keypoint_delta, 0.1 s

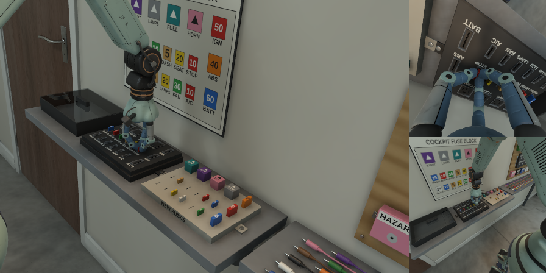R -129 505 927, 0 100 0, -70 0 71, 0, tips 0 -9 145, 5 6 144, -5 6 144. Base. Camera 552, 5 44 90, 99 -11 0

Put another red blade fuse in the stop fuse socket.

R500511500530499470470499530t500532475i466477463m533478464 B500500500
